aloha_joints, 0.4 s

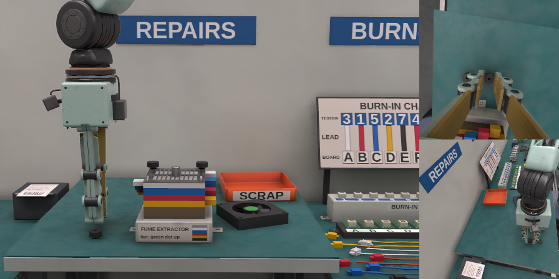R joints 23 56 88 0 36 -24, 837 -343 40, 0 0 -100, 2 -100 0, 22. Torso joints 163. Base. Camera 613 602 334, 1 -99 -17, -100 -1 0
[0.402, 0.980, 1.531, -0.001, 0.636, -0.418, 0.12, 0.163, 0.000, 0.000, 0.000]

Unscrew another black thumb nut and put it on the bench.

[0.404, 0.994, 1.534, 0.005, 0.613, -0.422, 0.11, 0.163, 0.000, 0.000, 0.000]
